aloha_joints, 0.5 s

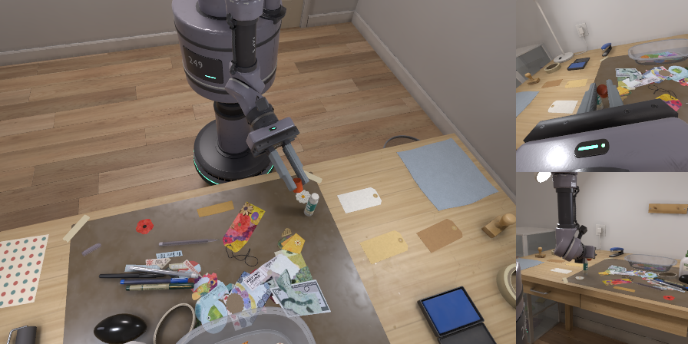R joints -42 60 119 138 84 -24, 424 451 113, 49 81 -31, 86 -51 0, 22. Torso joints 116. Camera 777 525 668, -50 -25 -83, -49 87 4
[-0.728, 1.041, 2.080, 2.415, 1.461, -0.417, 0.20, 0.116]

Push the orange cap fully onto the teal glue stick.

[-0.781, 1.043, 2.140, 2.410, 1.582, -0.477, 0.00, 0.116]
